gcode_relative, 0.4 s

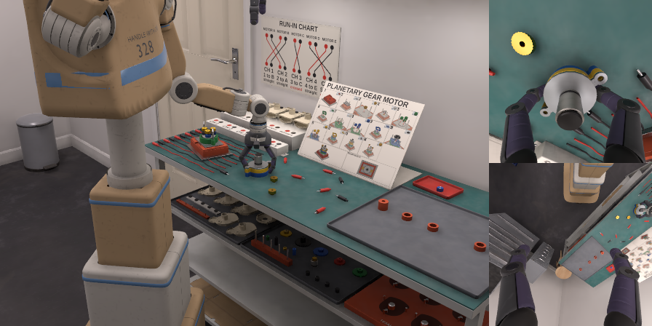R 385 -140 638, 0 0 -100, 0 100 0, 126, tips 0 -74 146, 0 74 147. L 316 420 16, 0 0 -100, -100 -9 0, 64, tips 0 40 146, 0 -41 147. Base. Camera 529 -1328 809, -14 91 -40, 99 14 -1

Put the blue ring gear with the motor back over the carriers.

T2 G91 G1 X-0.1 Y0.1 Z20.9 A0.0 B0.0 C0.0 S49.0
T2 M100 (thumb) 0.0 -5.5 -3.5
T2 M100 (index) 0.0 5.0 -4.8
